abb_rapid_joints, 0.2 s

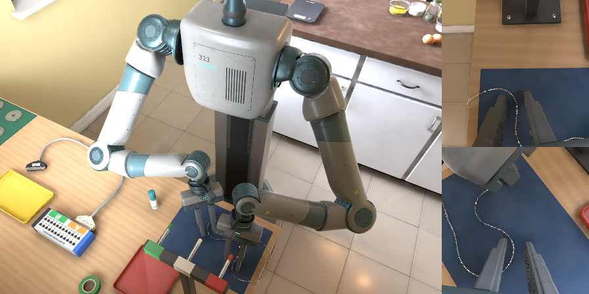R joints 43 15 -82 124 -150 96 53, 412 70 35, 28 25 -93, 67 -74 0, 29. L joints 28 37 -54 130 27 -102 -113, 486 186 35, 36 2 -93, 5 -100 0, 29. Torso joints 780. Camera 875 309 1091, -59 -25 -77, -39 92 0
T_ROB_R: MoveAbsJ [43.3,15.3,-82.0,124.5,-150.2,96.0,52.8], vmax, fine, tool0;
T_ROB_R: g_MoveTo 28.6;
T_ROB_L: MoveAbsJ [28.2,37.3,-54.5,130.2,26.8,-101.9,-113.0], vmax, fine, tool0;
T_ROB_L: g_MoveTo 28.6;
Set_torso [779.8];

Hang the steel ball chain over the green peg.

T_ROB_R: MoveAbsJ [42.7,15.5,-82.5,124.1,-151.1,95.3,52.7], vmax, fine, tool0;
T_ROB_L: MoveAbsJ [27.7,37.3,-55.0,129.8,26.1,-101.3,-113.0], vmax, fine, tool0;
